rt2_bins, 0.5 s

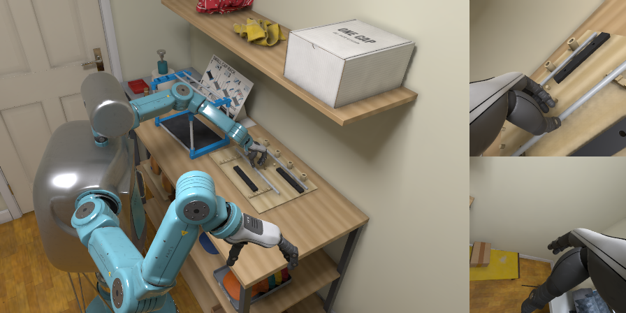R 439 -514 512, 9 -1 -100, 98 -17 9, 96, tips 15 -12 123, 21 106 124, 4 106 125. L 640 317 61, 0 0 -100, -93 -37 0, 20, tips 15 -29 124, 22 -64 125, 4 -64 125. Base. Camera 297 -938 1122, 15 77 -62, 99 -16 4

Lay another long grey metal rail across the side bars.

0 128 128 128 128 128 128 0 128 128 128 128 128 128 128 128 128 128 128 117 128 128 128 203 128 128 128 128 128 128 128 128 128 128 128 128
